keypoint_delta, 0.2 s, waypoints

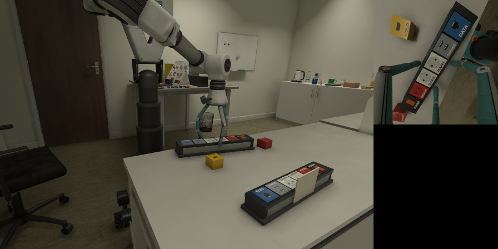R 120 290 750, 1 100 -1, -28 1 96, 91, tips 0 -53 199, 45 26 199, -45 27 199. Camera 337, 1 29 96, 100 -2 0

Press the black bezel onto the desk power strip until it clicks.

R500480499496500516505500483t500510500i491494500m509494500
